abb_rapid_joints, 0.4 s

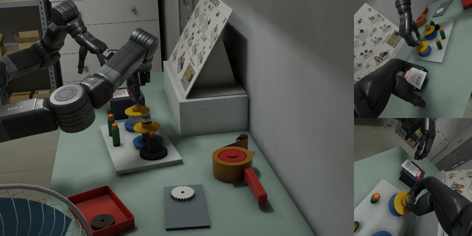R joints 111 15 -77 61 117 -82 -45, 571 16 984, 0 0 -100, -9 100 1, 21, tips 15 29 124, 23 66 125, 6 65 125, -10 43 56, -22 42 51. L joints 96 54 -45 117 90 -95 25, 454 197 1019, 0 0 -100, -81 58 0, 96, tips 15 12 123, 21 -106 124, 4 -106 125, -12 -107 122, -28 -105 102. Torso joints 161. Base. Camera 442 -1449 1537, 16 90 -40, 98 -19 -4
T_ROB_R: MoveAbsJ [110.5,14.6,-76.5,60.7,117.2,-82.0,-45.4], vmax, fine, tool0;
T_ROB_R: g_MoveTo 21.2;
T_ROB_R: Set_thumb [15.1,29.1,124.2];
T_ROB_R: Set_index [23.3,65.8,125.1];
T_ROB_R: Set_middle [5.7,64.7,125.3];
T_ROB_R: Set_ring [-10.5,43.0,55.8];
T_ROB_R: Set_little [-22.0,42.0,51.0];
T_ROB_L: MoveAbsJ [96.4,54.1,-44.8,116.9,89.8,-95.0,25.3], vmax, fine, tool0;
T_ROB_L: g_MoveTo 96.0;
T_ROB_L: Set_thumb [15.4,11.9,123.1];
T_ROB_L: Set_index [21.3,-106.4,124.0];
T_ROB_L: Set_middle [3.8,-105.8,125.5];
T_ROB_L: Set_ring [-12.5,-106.6,121.8];
T_ROB_L: Set_little [-28.2,-104.7,102.1];
Set_torso [161.2];
Set_base [0.0,0.0,0.0];

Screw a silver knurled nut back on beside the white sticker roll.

T_ROB_R: MoveAbsJ [110.1,14.8,-76.6,61.0,116.9,-81.6,-45.4], vmax, fine, tool0;
T_ROB_R: g_MoveTo 5.8;
T_ROB_R: Set_thumb [15.1,38.0,122.2];
T_ROB_R: Set_index [22.5,60.3,123.9];
T_ROB_R: Set_middle [5.7,59.7,123.9];
T_ROB_R: Set_ring [-10.2,42.7,55.7];
T_ROB_R: Set_little [-21.3,41.1,51.6];
T_ROB_L: MoveAbsJ [96.4,54.1,-44.8,116.8,89.8,-95.0,25.3], vmax, fine, tool0;
T_ROB_L: Set_thumb [15.4,11.3,123.4];
T_ROB_L: Set_index [21.2,-105.5,124.6];
T_ROB_L: Set_middle [3.9,-106.0,125.5];
T_ROB_L: Set_ring [-12.4,-106.5,121.8];
T_ROB_L: Set_little [-27.9,-104.5,102.5];
Set_base [-0.1,0.1,0.0];
